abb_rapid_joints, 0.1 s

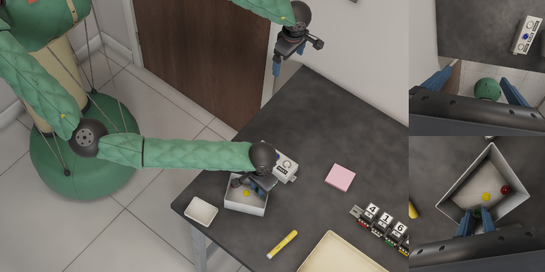R joints 67 3 -70 48 -121 87 -46, 980 77 846, 0 0 -100, -100 4 0, 21. L joints 124 -17 143 97 55 51 128, 814 400 1056, 0 0 -100, 0 -100 0, 110. Torso joints 754. Camera 1417 -590 2465, -37 37 -85, 73 69 -2
T_ROB_R: MoveAbsJ [66.9,2.6,-69.5,48.1,-120.5,87.5,-45.8], vmax, fine, tool0;
T_ROB_R: g_MoveTo 21.2;
T_ROB_L: MoveAbsJ [123.5,-17.4,142.6,96.9,54.9,51.2,128.5], vmax, fine, tool0;
T_ROB_L: g_MoveTo 110.0;
Set_torso [753.5];

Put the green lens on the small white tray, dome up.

T_ROB_R: MoveAbsJ [67.7,4.8,-67.5,53.2,-120.4,91.6,-44.3], vmax, fine, tool0;
T_ROB_R: g_MoveTo 17.0;
